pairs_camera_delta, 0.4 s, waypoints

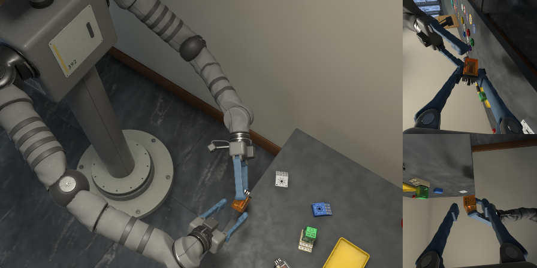R 93 232 1226, 57 -32 75, -79 -46 41, 60. L 126 190 1257, 2 97 -25, 34 23 91, 33. Camera 1323, -3 -47 -88

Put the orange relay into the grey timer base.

R: position x=+16 y=-9 z=+20 rotation rx=+0.1 ry=-0.1 rz=-0.1 grip=-40 | L: position x=+0 y=+0 z=+0 grip=-33
